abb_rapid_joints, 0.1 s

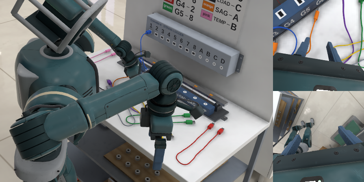R joints 7 123 20 109 -49 102 -153, 311 -366 412, 0 0 -100, 0 -100 0, 110. L joints 56 101 -90 118 -116 29 24, 368 454 54, 51 -6 -86, -13 -99 -1, 50. Torso joints 485. Base. Camera 171 -1109 1090, 9 82 -56, 100 -5 8
T_ROB_R: MoveAbsJ [7.4,122.8,19.9,109.1,-49.2,102.0,-152.7], vmax, fine, tool0;
T_ROB_R: g_MoveTo 110.0;
T_ROB_L: MoveAbsJ [56.4,101.0,-89.7,118.4,-115.8,28.8,24.0], vmax, fine, tool0;
T_ROB_L: g_MoveTo 50.2;
Set_torso [485.0];
Set_base [0.0,0.0,0.0];

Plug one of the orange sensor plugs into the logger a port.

T_ROB_L: MoveAbsJ [57.9,97.7,-91.7,116.7,-128.2,25.9,37.8], vmax, fine, tool0;
T_ROB_L: g_MoveTo 50.1;
Set_base [0.1,0.1,0.0];
